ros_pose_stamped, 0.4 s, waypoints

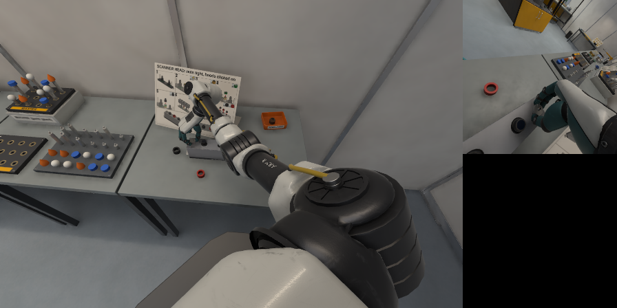R 570 -286 913, -1 -1 -100, 29 96 -1, 18, tips 15 30 124, 24 62 125, 6 63 125, -10 40 65, -21 39 59. Base. Head -41 53. Camera 49 -53 1539, 45 -40 -80, -66 -75 0
pose: {position: {x: 0.5698, y: -0.2858, z: 0.9132}, orientation: {x: -0.147, y: -0.989, z: 0.003, w: 0.003}}
gripper: {position: 0.0178}
thumb: {thumb_x: 0.0151, thumb_y: 0.0297, thumb_z: 0.1245}
index: {index_x: 0.0238, index_y: 0.0623, index_z: 0.1255}
middle: {middle_x: 0.0062, middle_y: 0.0625, middle_z: 0.1254}
ring: {ring_x: -0.0102, ring_y: 0.0401, ring_z: 0.0650}
little: {little_x: -0.0212, little_y: 0.0394, little_z: 0.0586}
base: {forward: 0.0000, left: 0.0000, turn_left: 0.000}
head: {pan: -0.719, tilt: 0.921}

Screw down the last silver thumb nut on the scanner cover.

pose: {position: {x: 0.5699, y: -0.2861, z: 0.9127}, orientation: {x: -0.311, y: -0.950, z: 0.004, w: 0.001}}
gripper: {position: 0.0020}
thumb: {thumb_x: 0.0171, thumb_y: 0.0485, thumb_z: 0.1185}
index: {index_x: 0.0229, index_y: 0.0544, index_z: 0.1226}
middle: {middle_x: 0.0063, middle_y: 0.0545, middle_z: 0.1220}
ring: {ring_x: -0.0102, ring_y: 0.0401, ring_z: 0.0604}
little: {little_x: -0.0204, little_y: 0.0404, little_z: 0.0551}
base: {forward: -0.0002, left: 0.0001, turn_left: 0.000}
